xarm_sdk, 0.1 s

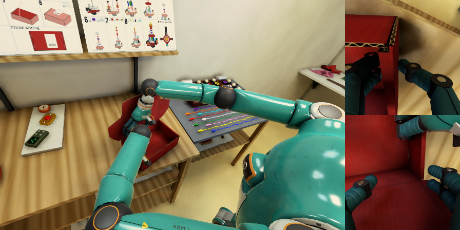R 615 89 121, 5 26 -97, 8 96 26, 72, tips 0 -45 145, 12 44 146, -12 44 147. L 557 157 29, 21 -2 -98, 9 100 0, 6, tips 0 1 143, 12 -22 147, -12 -21 147. Base. Camera 237 421 701, 39 -64 -66, -76 -63 15
right.set_servo_cartesian([615.3, 88.5, 121.0, 165.0, 1.7, 175.0])
right.set_gripper_position(487)
right.move_thumb(0.0, -45.5, 145.4)
right.move_index(11.5, 43.6, 146.5)
right.move_middle(-11.5, 44.0, 146.7)
left.set_servo_cartesian([557.3, 156.5, 29.5, 179.9, 12.2, 174.8])
left.set_gripper_position(37)
left.move_thumb(0.0, 0.8, 143.3)
left.move_index(11.5, -22.3, 146.7)
left.move_middle(-11.5, -21.4, 147.2)
base.move(0.0, 0.0, 0.0)

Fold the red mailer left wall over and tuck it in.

right.set_servo_cartesian([611.4, 77.6, 122.9, 165.0, 1.6, 175.0])
right.set_gripper_position(492)
right.move_thumb(0.0, -45.2, 145.3)
right.move_index(11.5, 44.6, 146.5)
right.move_middle(-11.5, 43.7, 146.2)
left.set_servo_cartesian([557.2, 156.5, 29.3, 179.8, 12.1, 174.8])
left.set_gripper_position(0)
left.move_thumb(0.0, -5.8, 140.4)
left.move_index(11.5, -19.1, 146.0)
left.move_middle(-11.5, -15.7, 145.8)
base.move(-0.1, 0.1, 0.0)
